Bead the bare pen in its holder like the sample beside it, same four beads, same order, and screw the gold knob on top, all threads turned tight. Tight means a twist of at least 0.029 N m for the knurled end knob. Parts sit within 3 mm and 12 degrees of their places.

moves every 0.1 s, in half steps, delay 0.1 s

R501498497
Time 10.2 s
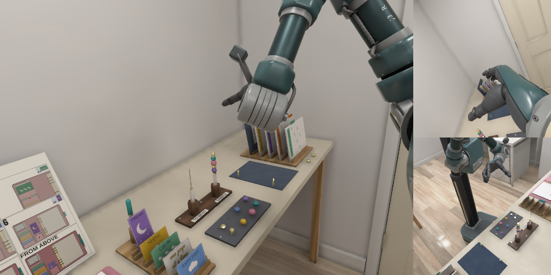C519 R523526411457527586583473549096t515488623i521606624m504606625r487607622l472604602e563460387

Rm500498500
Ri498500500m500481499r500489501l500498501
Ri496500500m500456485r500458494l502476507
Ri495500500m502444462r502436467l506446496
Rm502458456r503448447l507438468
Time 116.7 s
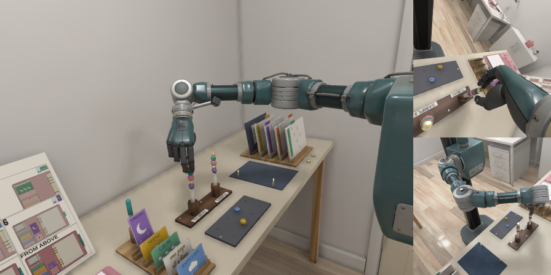C519 R483578418499600499518499402025t515527625i524567625m506567626r490540566l479539560e552532436

R500496496504410498500
R501498497504426500500
R502498499504444500500e460440451
R503496501504458500500e471438459
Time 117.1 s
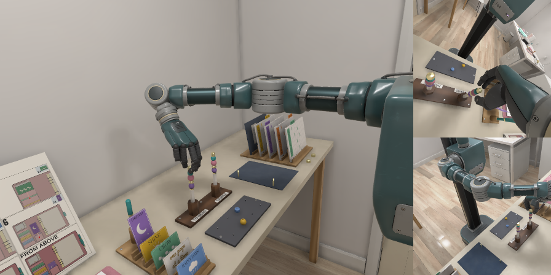C519 R482578418500600499572499431025t515527625i524567625m506567626r490540566l479539560e541525424

R501496502503478501500
R501500497502492499500
hold
hold
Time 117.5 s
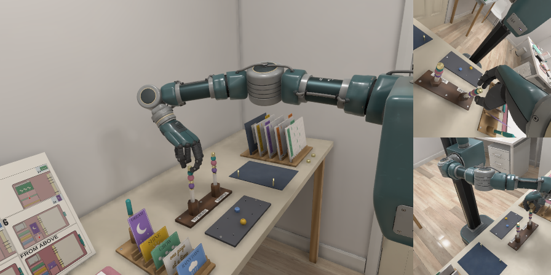C519 R482577418500600500581500442025t515527625i524567625m506567626r490540566l479539560e539521421

hold
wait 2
R503498496
hold
hold
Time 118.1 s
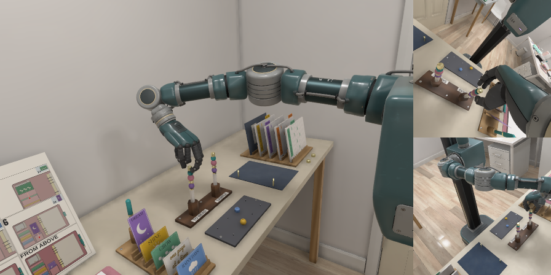C519 R482577418500600500581500441025t515527625i524567625m506567626r490540566l479539560e539521421

hold
R502500495t500506500i500495500m500494500
R503500494500502500500
R503500494t500506500i500495500m500494500
R503500496500502500500t500505500i500495500m500494500
R500500496500502500500t500505500i500495500m500494500
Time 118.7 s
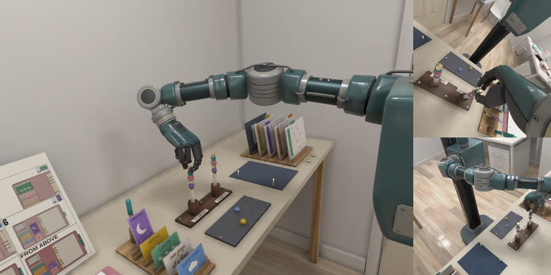C519 R483577417500600500580500441013t515533625i524561625m506560626r490540566l479539560e540521422

R501500497500506500500t500505500i500495500m500494500
R503500496500518500500t500500499i500495500m500499499
R503500496500532500500t500504498i500499499m500497498e513500516
R501500497499554503500t501511496i499497498m500495497r500501498l500500499
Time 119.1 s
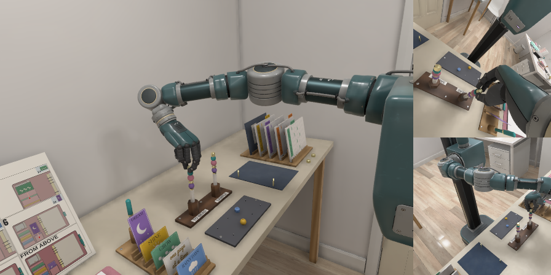C519 R483577417500600500575500433008t515534625i524557626m506557626r490540566l479539560e541521424

R502500499499574503500t502516495i499496498m499493497r500500497l501500497e545494551
R504500500498592501500t501513497
R504498498498604501500t501513496i499495498m499493497r500500497l501501497
R503498496498610501500t501513496i498493498m500492497r500500497l501500497
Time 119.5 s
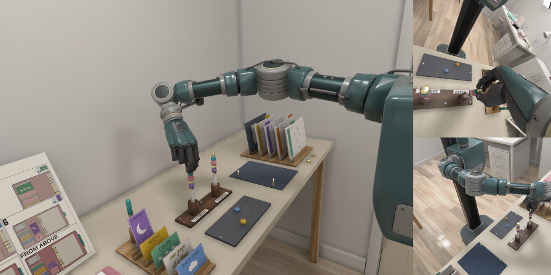C519 R483578418500600500528500404005t515537624i524557625m506556626r490540563l479539557e555520437

R503498496499612503500t501514495
R503498496499612503500r500500497l500500498
R503500496499612503500l500500498e586458534
R502498495497604504500r500501497l500500498
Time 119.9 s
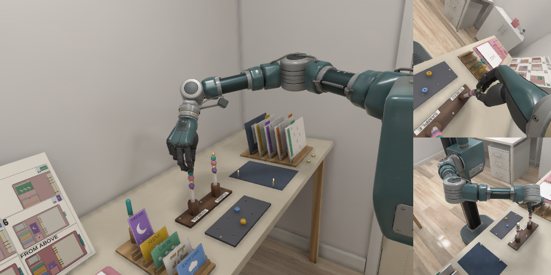C519 R483578418501600501450501413005t515537624i524557626m506556626r490540560l479540554e574514447

R502498495497594504500e542422494
R502498495499580503500i498492497l500501499
R502498495500564500500r499501499l500501499
R500498496500552500500
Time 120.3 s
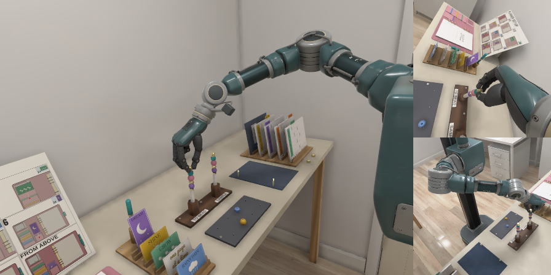C519 R483578417500600500408500461005t515537624i524558626m506556626r490541558l479540552e579497443

R500498496500548500500e471408434
R503498496500546500500t501512496i499493497r500501499l500501499e467414425
R503498496500544500500t501509497i499495498m500494497e475444445
R503498496500544500500r500501499e484474470
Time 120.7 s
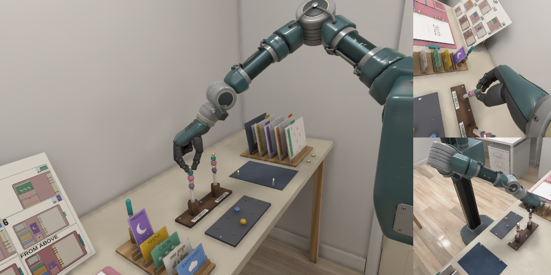C519 R483578417500600500400500494005t515537624i524557625m506556626r490542557l478541551e574480430

R502500499500542500500t501511497i499494498r500501499l500501500e488488482
R501500497500542500500t500513496i499493498m499493497e489498492
R500498496500542500500e491510505
R500500496498554501500e488524516
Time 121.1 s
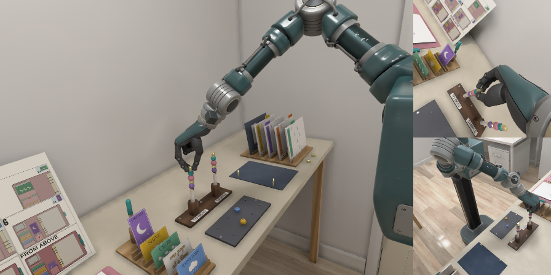C519 R483577417500600500403500524005t515537624i524558625m506556626r490543556l478542551e572479428

R500500496498580501500i498492497e476544522
R498500496500602500500t501513496e457564521
R498498496500612500500e437562502
R499498498500612500500t501514495
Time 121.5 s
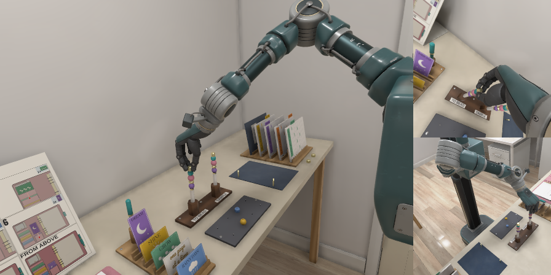C519 R483578417500600500434500575004t515537624i524557625m506555626r490543556l478542551e564490431

R500498496500612500500e424556477
R500500496500612500500e427568478
R502502499497612499500
R501500497497612499500
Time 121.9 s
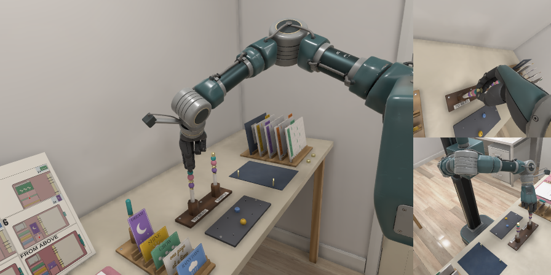C519 R483577417499600500509500600004t515537624i524557625m506555626r490543556l478542551e550500425

R500500496500612500500e441532450
R501500497500604500500
R499500498500590500500
R500500500500572500500
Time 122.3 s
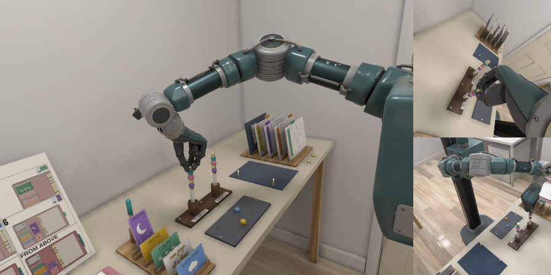C519 R483577417500600500576500565004t515537624i524557625m506555626r490543556l478542551e540508417

R502500499500552500500
R501500497500532500500e490514490
R501500497500514500500t501511496m500495497
Rt501509497i498494498m501496498
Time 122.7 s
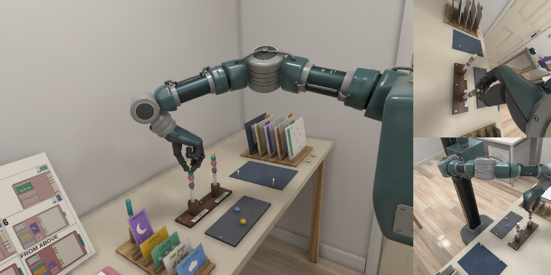C519 R482577417500600500593500536004t515537624i524557625m506555626r490543556l478542551e538511415

hold
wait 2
Rt500508498i499495498m499496499
Rt500503499i500498499m500499499
R501498497500498500500t500499500i500501500m500501500
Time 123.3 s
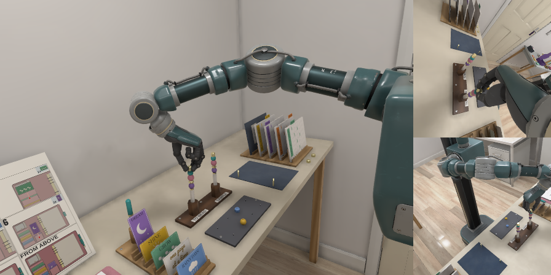C519 R482578417500600500593500536006t515536625i524557625m506556626r490543556l478542551e538511415

R502498499500494500500
R502498499501482502500t500498500i500502500m500502500
R502498499500466500500t500498500i500502500m500502500
R501498497500446500500t500495500i500505500m500506500r500500501l500500501
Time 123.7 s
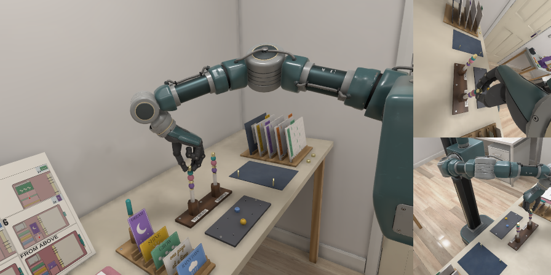C519 R482577417500600500590500544010t515533625i524559625m507558626r490543556l478542551e539509417

R503500496502426499500t500493500i500507500m500509500r500498504l501498503e520468512
R503500496502408499500t500495500r500499504l501497504
R503498496502396499500i500503500m500504500r500498506l500499503
R503498496500392500500l500499502
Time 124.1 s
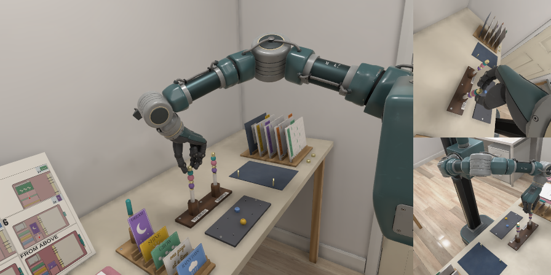C519 R483578417500600500551500586024t515527625i524566625m507566626r490541560l478540554e546502421

R503500496500390500500r500500504l500500502e562486557
R501500497502390499500r500500502
R501498497502390499500r500500502l500500502
R503498496500390500500r500500502e582502560
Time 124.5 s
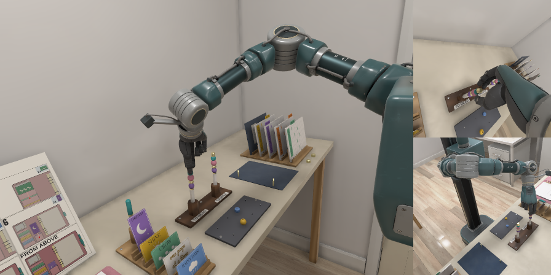C519 R483578417500600500474500597024t515527625i524566625m507567626r490541564l478540556e560499433

R503498496500390500500r500500502l501500502
R504500498500390500500e583518553
R502500499500394500500
R500500500501408502500l500500501
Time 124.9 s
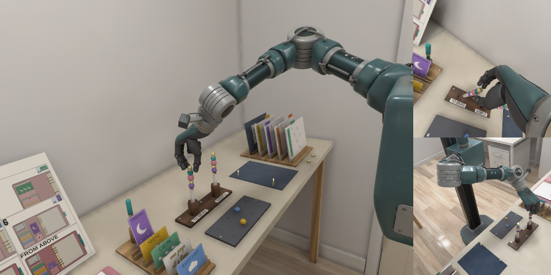C519 R483577417501600500412500548024t515527625i524566625m507567626r490540566l479540559e576502444

R498500501500422500500
R497498499500428500500
R497498499500430500500
R500500500500430500500e510558519
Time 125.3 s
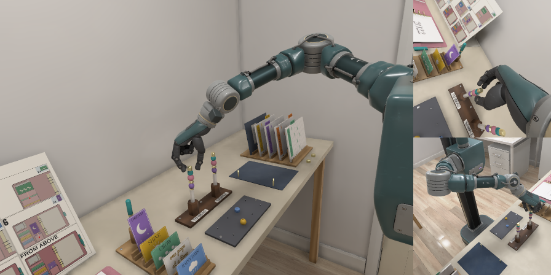C519 R483577417500600500400500492025t515527625i524566625m507567626r490540566l479540559e582508449

R500500500500430500500e501584520
R499500498503424501500e490606515
R499502498503412501500e464610501
R500502500502402499500
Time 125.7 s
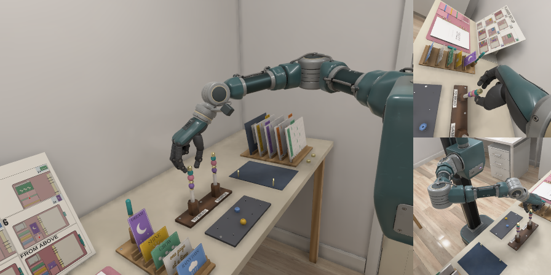C519 R483577417500600500418500443025t515527625i524566625m507567626r490540566l479540559e580528451

R499500498502396499500
R498498496502390499500
R500498496502388499500e398500445
R498498496502388499500
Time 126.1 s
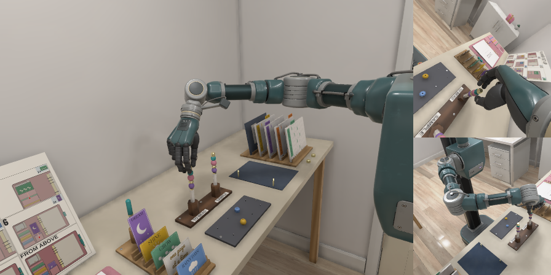C519 R483578418500600499480499402024t515527625i524566625m507567626r490540566l479540559e562533443

R499496498504388500500e397482421
R501496497504394500500
R501496497504410500500e427476430
R501498497504428498500e442458438
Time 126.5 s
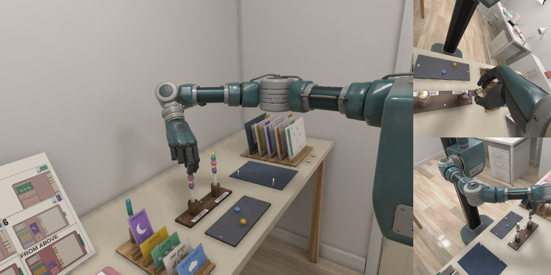C519 R483578417499600498554499416024t515527625i524566625m507567626r490540566l479540559e545530429

R500498500504446500500e460448451
R500498500504460500500e474458460
R502498499
R502498499502492499500
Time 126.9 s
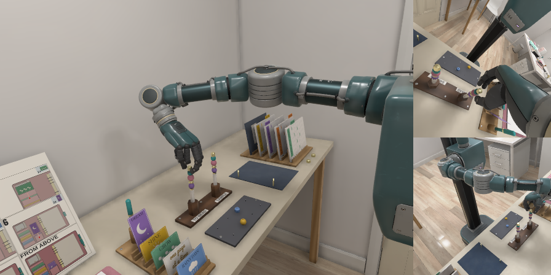C519 R482578417500600500581500441024t515527625i524566625m507567626r490540566l479540559e540521422

hold
hold
R501498497500502500500t500504500i500497500m500496500
R502498499t500506500i500495500m500494500
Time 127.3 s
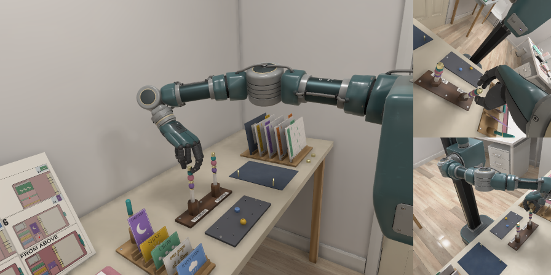C519 R482577418500600500581500442023t515528625i524566625m507566626r490540566l479540559e539522421

R502498499500504500500t500506500i500495500m500494500
R502500499t500506500i500495500m500493499
Rt500505500i500495500m500493500
R501500497503504501500t500505500i500494500m500494500
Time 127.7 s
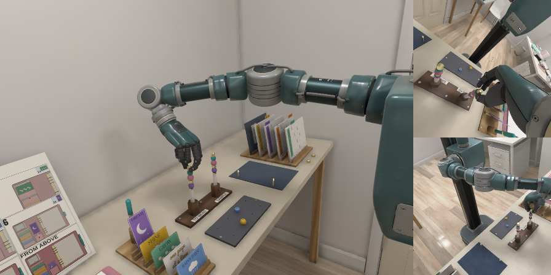C519 R482577418500600499580499440010t515534625i524559626m507558626r490540566l479540559e539522421

R501500497501518502500t500500499i500494500m500500499
R503500496500534500500i500494500
R504502498500554500500t500504499i500497500m499496499e526500532
R502500499500574500500t501511498i499498499m499493499r500500499
